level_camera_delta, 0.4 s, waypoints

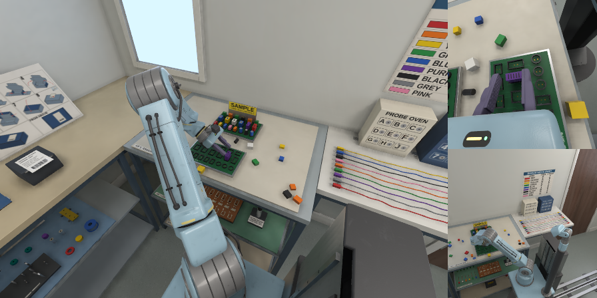R -2 554 578, 75 56 -37, -44 0 -90, 37. Base. Head -63 43. Camera 626, 0 68 73, 100 0 0

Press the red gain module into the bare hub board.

R448481524539507519502
